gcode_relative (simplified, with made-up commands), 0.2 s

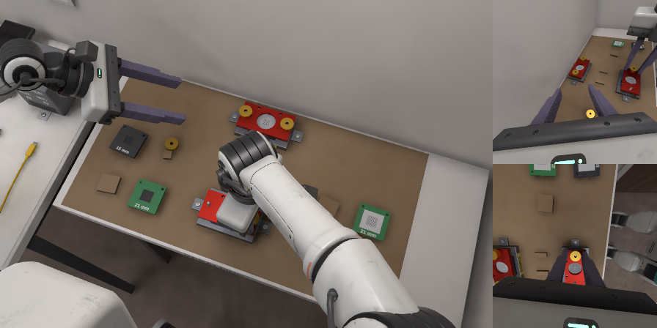R 438 34 46, 0 0 -100, -100 -5 0, 35. L 541 257 115, 49 -59 -64, -76 -64 0, 67. Camera 252 -98 844, 31 22 -92, 51 -86 -4

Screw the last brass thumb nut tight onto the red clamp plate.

T1 G91 G1 X-0.4 Y-0.1 Z1.1
T2 G91 G1 X0.0 Y0.0 Z-0.4 A0.2 B0.3 C0.3 S67.1
